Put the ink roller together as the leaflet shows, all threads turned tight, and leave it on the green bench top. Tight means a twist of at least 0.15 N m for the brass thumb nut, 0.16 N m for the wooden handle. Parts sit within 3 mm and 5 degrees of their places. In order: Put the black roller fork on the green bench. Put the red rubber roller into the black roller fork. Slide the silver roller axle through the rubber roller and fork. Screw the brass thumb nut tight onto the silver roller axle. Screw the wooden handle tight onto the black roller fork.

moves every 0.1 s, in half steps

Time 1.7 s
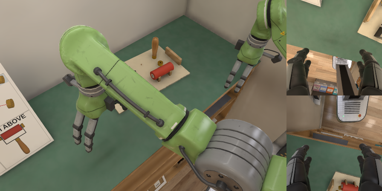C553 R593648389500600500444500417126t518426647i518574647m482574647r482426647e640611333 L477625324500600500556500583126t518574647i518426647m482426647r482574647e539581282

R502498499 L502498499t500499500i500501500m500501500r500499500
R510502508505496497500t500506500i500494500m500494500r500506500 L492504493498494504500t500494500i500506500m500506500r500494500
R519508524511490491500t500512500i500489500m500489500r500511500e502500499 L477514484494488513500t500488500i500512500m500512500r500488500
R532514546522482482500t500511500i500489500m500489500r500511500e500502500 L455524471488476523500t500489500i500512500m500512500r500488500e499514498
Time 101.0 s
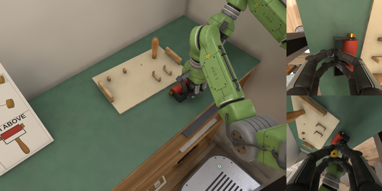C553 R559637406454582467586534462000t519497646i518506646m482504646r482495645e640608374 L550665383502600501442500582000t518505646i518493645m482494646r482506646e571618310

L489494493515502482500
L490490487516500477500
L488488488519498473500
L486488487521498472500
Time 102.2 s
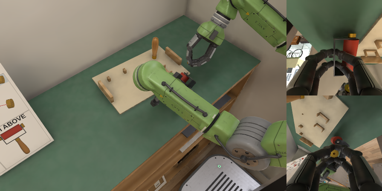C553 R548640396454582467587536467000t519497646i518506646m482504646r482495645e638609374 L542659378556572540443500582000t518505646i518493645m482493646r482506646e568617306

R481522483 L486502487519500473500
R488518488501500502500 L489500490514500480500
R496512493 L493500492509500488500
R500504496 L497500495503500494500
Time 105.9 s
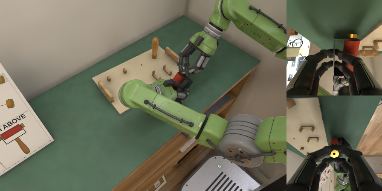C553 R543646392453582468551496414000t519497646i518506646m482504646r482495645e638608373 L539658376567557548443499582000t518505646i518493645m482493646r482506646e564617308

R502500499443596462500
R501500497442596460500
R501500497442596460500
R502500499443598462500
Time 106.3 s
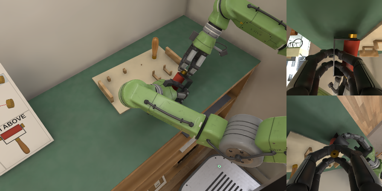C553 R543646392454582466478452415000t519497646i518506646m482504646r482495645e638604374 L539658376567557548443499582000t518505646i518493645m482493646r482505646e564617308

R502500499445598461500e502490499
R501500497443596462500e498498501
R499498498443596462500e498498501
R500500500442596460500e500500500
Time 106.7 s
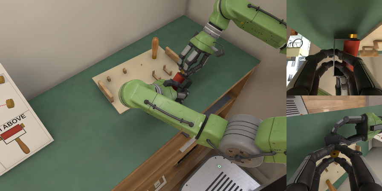C553 R543646392453581466421444477000t519497646i518506646m482504646r482495645e638602373 L539658376567557548443499582000t518505646i518493645m482493646r482505646e564617308

R502500499442596460500e502498499
R501500497443598462500e503502498
R501500497445598461500e503500498
R501500497443596462500e503502498
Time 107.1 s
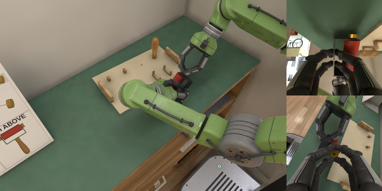C553 R543646392452581466420476556000t519497646i518506646m482504646r482495645e639602373 L539659376567557548443499582000t518505646i518493645m482493646r482505646e564617308

R501498497443596462500e502506499 Le498498501
R502498499442598460500
R502498499446590462500
R502500499466556478500
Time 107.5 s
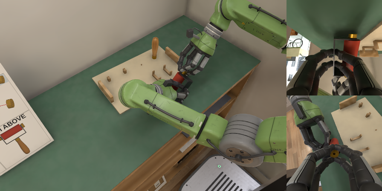C553 R543646392451580466476525594000t519497646i518506646m482504646r482495645e639601373 L539659376567557548443499582000t518505646i518493645m482493646r482505646e564617308

R502500499489522493500t500523485m500468477
R502498499499504498500t500516490i500475485m500476485r500524485
R501498497t500500497i500494496m500495496r500505496
Rt500489501i500508501m500509501r500491501
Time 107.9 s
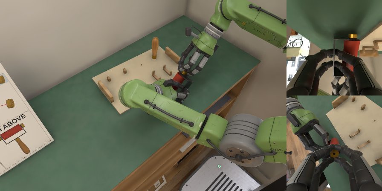C553 R543646392451580466486531594000t519495646i518506646m482505646r482494645e639600373 L539659376567557548443499582000t518505646i518493645m482493646r482505646e564617308

Rt500489501i500510501m500511501r500490501
hold
hold
R502500499m500502500
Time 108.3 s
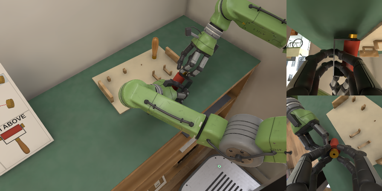C553 R543646392451580466486531594015t519484647i518515647m482516647r482485646e639600373 L539659376567557548443499582000t518505646i518493645m482493646r482505646e564617308

hold
hold
hold
R504496500511482507500
R507494500526460517500
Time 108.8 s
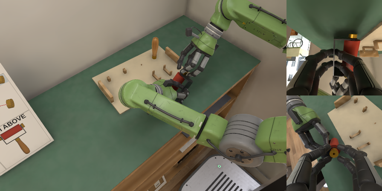C553 R544645392451580467476524594015t519484647i518516647m482516646r482485646e639600373 L539659376567557548443499582000t518505646i518493645m482493646r482505646e564617308

R504496500541434527500
R503498498552414534500 Lt500477486i501533478m501535476r501467478
R502498499557406538500
R502500499557404538500
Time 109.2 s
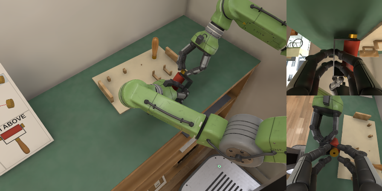C553 R544645393451581467425480563015t519484647i518516647m482516646r482484646e639604373 L539659376567557548443499582000t518505646i518493645m482493646r482505646e564617308

R502500499559404537500
R501498497560404539500
R499498498558404540500
R502500499557402538500
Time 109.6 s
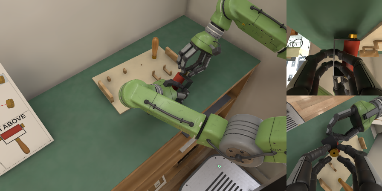C553 R544645392451581467418445485015t519484647i518516647m482516646r482484646e639608373 L539659376567557548443499582000t518505646i518493645m482493646r482505646e564617308

R502498499557402538500
R502498499557404538500
R502500499558404540500
R500498500558404540500
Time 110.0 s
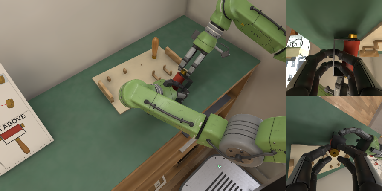C553 R544645393451581467471449419015t519484647i518516647m482516646r482484646e638612373 L539659376567557548443499582000t518505646i518493645m482493646r482505646e564617308

R502498499557402538500
R502500499557402538500
R501500497558404540500
R501500497558404540500
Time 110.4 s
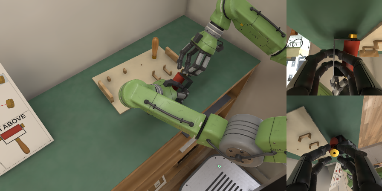C553 R544645392451581467545491411015t519484647i518516647m482516646r482484646e637616374 L539659376567557548443499582000t518505646i518493645m482493646r482505646e564617308

R502500499557404538500
R502498499557404538500
R501500497558404540500
R499502498554410538500t500503500i500497500m500498500r500502500
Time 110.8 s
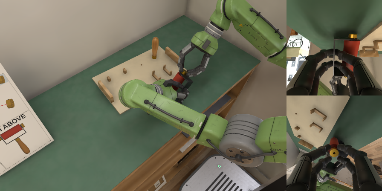C553 R544645392452581467586538467015t519484647i518516647m482516646r482485646e636619375 L539659376567557548443499582000t518505646i518493645m482493646r482505646e564617308

R499502498535442524500t500505500i500495500m500495500r500505500
Rt500505500i500495500
R502498499t500505500i500495500m500495500r500505500
R502498499500500500500t500505500i500495500m500495500r500505500
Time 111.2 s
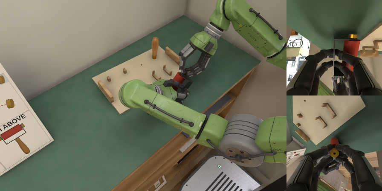C553 R544646392452581467588547487003t519491647i518510647m482510647r482490647e636620375 L539659376567557548443499582000t518505646i518493645m482493646r482505646e564617308

Rt500505500i500495500m500495500r500505500
Rt500505500i500495500m500495500r500505500
Rt500503498i500495498m500496498r500504498
Rt500513493i500481490m500482491r500518491
Rt500522487i500468480m500470481r500530481
R502500499496506498500t499526484i500464475m500465476r500535476
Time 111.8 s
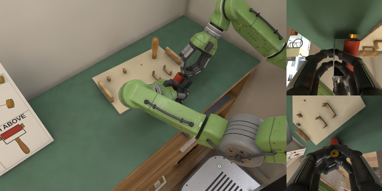C553 R544646392452581467588547487000t519495646i518506646m482505646r482495646e636620375 L539659376567557548443499582000t518505646i518493645m482493646r482505646e564617308

R502500499478538485500t499525485i500465476m500466477r500534477
R502500499458572471500
R502498499448588463500
R502498499446590462500
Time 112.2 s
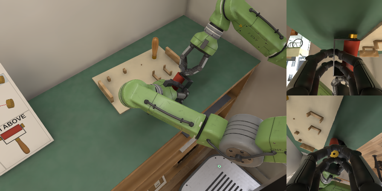C553 R544646392452581467578522441000t518498645i518504646m482505646r482496646e636618375 L539659376567557548443499582000t518505646i518493645m482493646r482505646e564617308

R502500499446592462500
R502500499447592464500
R502500499447592464500
R502498499446592462500
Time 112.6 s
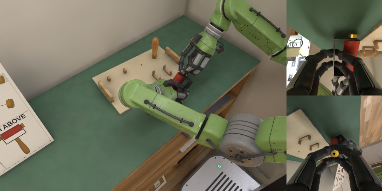C553 R544646392452581467522475406000t518497646i518505646m482505646r482496646e637615374 L539659376567557548443499582000t518505646i518493645m482493646r482505646e564617308

R502498499446592462500
R501500497446592462500m500468478
R501500497446592462500
R502500499446592462500
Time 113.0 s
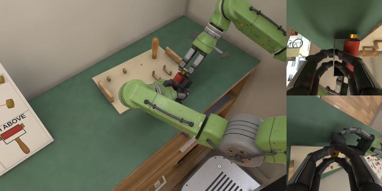C553 R544646392452581467452444432000t518497646i518506646m482504646r482497645e638611373 L539659376567557548443499582000t518505646i518493645m482493646r482505646e564617308

R502500499447592464500
R502500499445592465500
R502500499445592465500
R500500500446592462500
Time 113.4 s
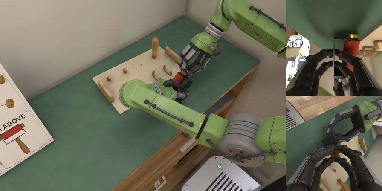C553 R544646392451581467414449503000t518497646i518506646m482505646r482496645e639607373 L539659376567557548443499582000t518505646i518493645m482493646r482505646e564617308

R499500498446592462500
R501500497447590464500
R502500499447590464500
R502500499446592462500
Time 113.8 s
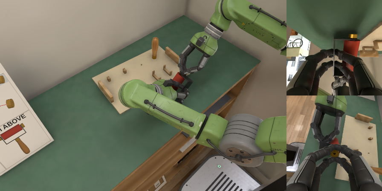C553 R544646392452581467431488571000t518497646i518506646m482505646r482496645e639603373 L539659376567557548443499582000t518505646i518493645m482493646r482505646e564617308

R502500499446592462500
R501500497449586465500
R501500497469554479500
R502500499489522493500t500523485r500532478
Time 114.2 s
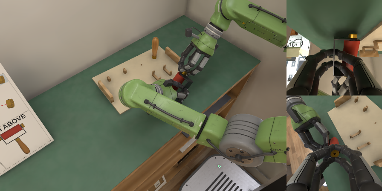C553 R544646392452581467482528594000t518497646i518506646m482505646r482496645e639599373 L539659376567558547443499582000t518505646i518493645m482493646r482505646e564617308

Rt500515490i500474484m500475484r500523485e497536502
R502500499500500500500t500500497i500494495m500494495r500504496 Li501533478m501536475r501468478
Rt500490501i500508500m500508500r500490501
Rt500490501i500510501m500510501r500489501
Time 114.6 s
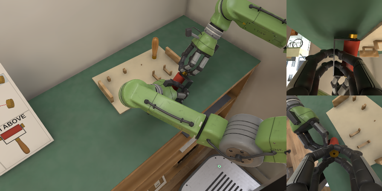C553 R544646392452581467484529594000t518492645i518506645m482507645r482494645e639600372 L539659376567558547443499582000t518505646i518493645m482493646r482505646e564617308

hold
Ri500506501
hold
Ri500501500
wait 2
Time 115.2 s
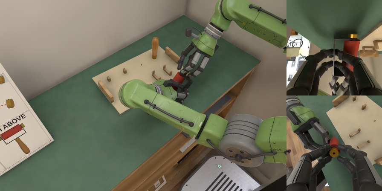C553 R544646392452581467484529594015t518485646i518516647m482515647r482484646e639600372 L539659376567557548443499582000t518505646i518493645m482493646r482505646e564617308

R502496499511480507500e498516501 Le498498501
R502494499524458518500
R502494499539434528500
R502496499551416535500
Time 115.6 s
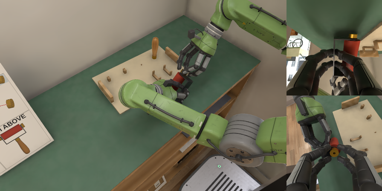C553 R544645392451581467455509589015t518485646i518516647m482515647r482484646e639603373 L539659376567557548443499582000t518505646i518493645m482493646r482505646e564616308

R502500499557406538500
R502500499557404538500
R502500499557404538500
R502500499558404540500 Li501533478m501536475r501468479
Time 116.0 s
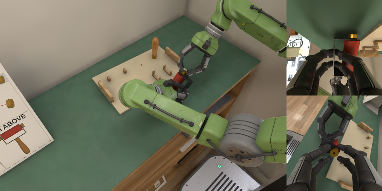C553 R544645392451581467414462534015t518485646i518516647m482515647r482484646e639607373 L539659376567557548443499582000t518505646i518493645m482493646r482505646e564616308

R502500499558404540500
R499498498557404538500
R501498497559404537500
R502498499560404539500
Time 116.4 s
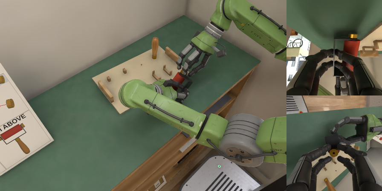C553 R544645392451581467434441454015t518485646i518516647m482515647r482484646e638612373 L539659376567557548443499582000t518505646i518493645m482493646r482505646e564616308

R502500499557404538500
R502500499557404538500
R502498499557404538500
R502500499557404538500
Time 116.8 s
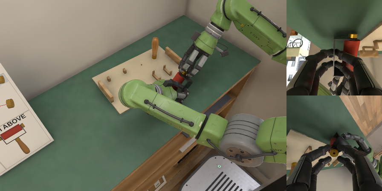C553 R544645392451581467501463407015t518485646i518516647m482515647r482484646e637615374 L539659376567557548443499582000t518505646i518493645m482493646r482505646e564616308

R502500499560404539500
R502498499560406539500
R502498499557404538500
R499500498557404538500
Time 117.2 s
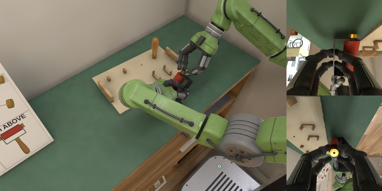C553 R544645392451581467567511427015t518485646i518516647m482515647r482484646e637619374 L539659376567557548443499582000t518505646i518493645m482493646r482505646e564616308

R499502498557404538500
R501502497556410537500t500503500i500497500m500497500r500502500
R502500499535444524500t500505500i500495500m500495500r500505500
R502500499512480509500i500495500m500495500
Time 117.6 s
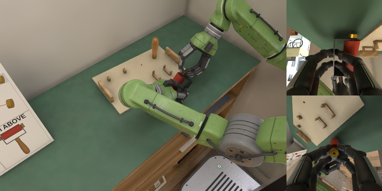C553 R543646392451581467587547486010t518487647i518513647m482513647r482486646e636621375 L539659376567557548443499582000t518505646i518493645m482493646r482505646e564616308

Rt500505500i500495500m500495500r500505500
R502500499500500500500t500505500i500495500m500495500r500505500
Rt500505500i500495500m500495500r500505500
Rt500504500i500495500m500495500r500505500
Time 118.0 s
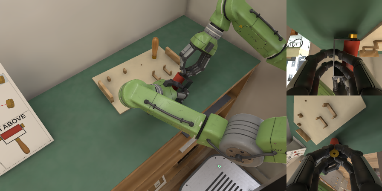C553 R543646392451581467587548488000t518493647i518508647m482508647r482492647e636622375 L539659376567557548443499582000t518505646i518493645m482493646r482505646e564616308

Rt500504498i500493497m500493497r500506497
Rt500514493i500479489m500480489r500519490
Rt500522487i500468480m500469480r500530481
R501498497496506498500t500522487i500468480m500469480r500530481
R501498497478538485500t500518490i500474485m500475485r500525486
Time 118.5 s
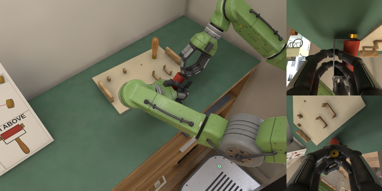C553 R543646392451581467587545482000t519495646i518505646m482505646r482495646e636621375 L539659376567557548443499582000t518505646i518493645m482493646r482505646e564616308

R502500499458572471500
R502500499447588464500t500519490i500473484m500473484r500526485
R502498499444590463500t500520489i500472482m500472482r500527483
R502498499444590463500t499522487i500468478m500469479r500530480
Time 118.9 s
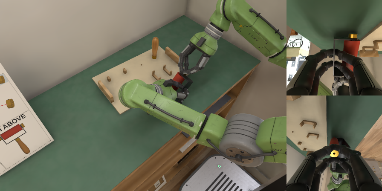C553 R543646392451581467562505422000t519496646i518503646m482504646r482496645e636619374 L539659376567557548443499582000t518505646i518493645m482493646r482505646e564616308

R502500499446592462500t499523486i500467477m500467477r500532478
R502500499446592462500t499523485
R502500499447590464500e503490498
R502500499445592465500
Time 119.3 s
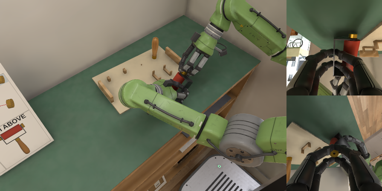C553 R543646392451581467496461408000t519496646i518504646m482504646r482496645e637616374 L539659376567557548443499582000t518505646i518493645m482493646r482505646e564616308

R502500499444592463500i500466476
R502500499444592463500
R502498499446590462500m500466476
R501498497446590462500
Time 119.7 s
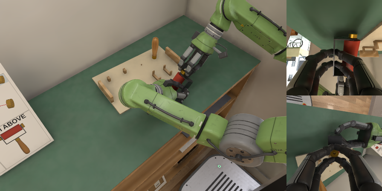C553 R544646392451581467433441455000t519495646i518504646m482505646r482496645e638612373 L539659376567557548443499582000t518505646i518493645m482493646r482505646e564616308

R499500498444592463500
R502500499445592465500
R502500499447592464500
R502500499447592464500e502486499
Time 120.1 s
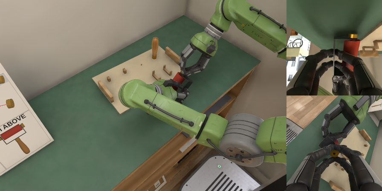C553 R543646392451581468414460531000t519495646i518504646m482505646r482496645e639608373 L539659376567557548443499582000t518505646i518493645m482493646r482505646e564616308

R502500499444592463500
R502500499444592463500
R502500499445590465500
R501498497447590464500
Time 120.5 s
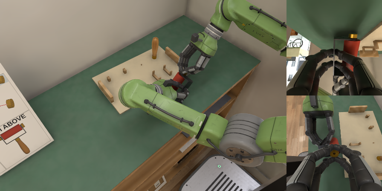C553 R544646392451581467451505587000t519495646i518504646m482505646r482496645e639604372 L539659376567557548443499582000t518505646i518493645m482493646r482505646e564616308

R502500499449586465500e500488500
R502500499466556478500
Ri500467476m500466476
Rt500517490i500476484m500475484r500523486 Lt499477487i501533478m501536475r501468479
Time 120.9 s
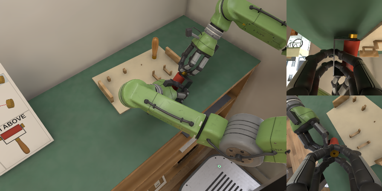C553 R544646392451581467483528595000t519495646i518505646m482505646r482496645e640603372 L539659376567557547443499582000t518505646i518493645m482493646r482505646e564616308

Rt500502497i500495495m500494495r500504496 Li501533478m501536475r501468479
Rt500491500i500509500m500508500r500490501 Li501533478m501536475r501468479
Rt500490501i500510501m500510501r500489502 Li501533478m501536475r501468479
Rr500491502
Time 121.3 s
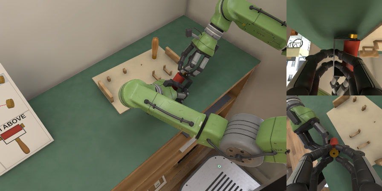C553 R544646392451581467483528595009t519487646i518512646m482513646r482488646e640603372 L539659376567558548443499582000t518505646i518493645m482493646r482505646e564616308

Ri500506501m500505501r500495501
hold
Ri500501500
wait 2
R502496499511482507500
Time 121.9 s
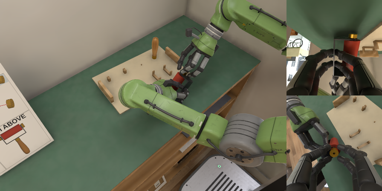C553 R544646392451581467483528595015t519485647i518516647m482516647r482485647e640603372 L539659376567557548443499582000t518505646i518493645m482493646r482505646e564616308

R503494501525460515500
R503494501541434527500
R502498499552414534500
R502500499557406538500
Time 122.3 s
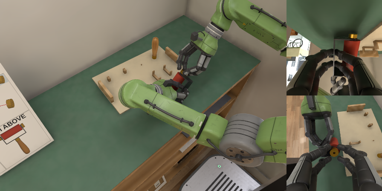C553 R544645392451581468441496580015t519485647i518516647m482516647r482485647e639605372 L539659376567557548443499582000t518505646i518493645m482493646r482505646e564616308

R502498499557404538500
R502498499557402538500
R502498499557402538500
R502500499558404540500
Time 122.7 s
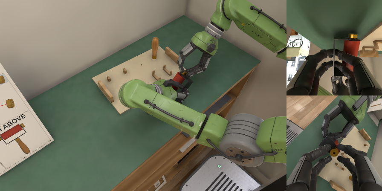C553 R544645392451581467413452513015t519485647i518516647m482516647r482485647e639610373 L539659376567557548443499582000t518505646i518493645m482493646r482505646e564616308

R502500499560404539500
R502500499560404539500
R502498499559404537500
R502498499557404538500
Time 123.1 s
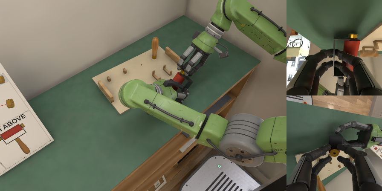C553 R544645393451581468448443436015t519485647i518516647m482516647r482485647e638614373 L539659376567557548443499582000t518505646i518493645m482493646r482505646e564616308

R499498498557402538500
R502500499560402539500
R502500499560404539500
R502498499558404540500
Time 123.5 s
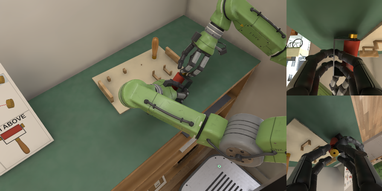C553 R544645393451581467522475406015t519485647i518516647m482516647r482485647e637617374 L539659376567557548443499582000t518505646i518493645m482493646r482505646e564616308

R502498499557404538500
R502500499559404537500
R501500497560404539500
R501500497560402539500
